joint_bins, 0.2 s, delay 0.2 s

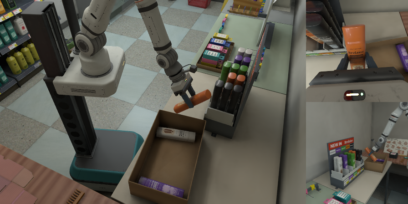R joints 21 26 131 11 -14 -15, 546 -200 219, 55 -26 -80, -33 -94 8, 48. Torso joints 608. Base. Camera 456 -936 937, -8 70 -71, 99 11 -1

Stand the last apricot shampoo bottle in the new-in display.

111 135 136 137 85 137 99 128 128 128 128
